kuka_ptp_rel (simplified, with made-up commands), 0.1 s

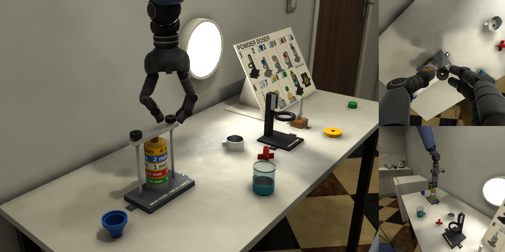R joints 131 13 -133 103 -51 32 -61, 760 -31 207, 0 0 -100, -55 -83 1, 30, tips 0 -27 176, 15 26 178, -15 26 178. Torso joints 621. Base. Camera -2 564 604, 69 -60 -41, -66 -75 -2

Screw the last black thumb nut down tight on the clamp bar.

PTP_REL {A1 0.92, A2 -0.80, A3 -1.42, A4 0.21, A5 1.88, A6 0.53, A7 -10.47}
GRIP(30.1)
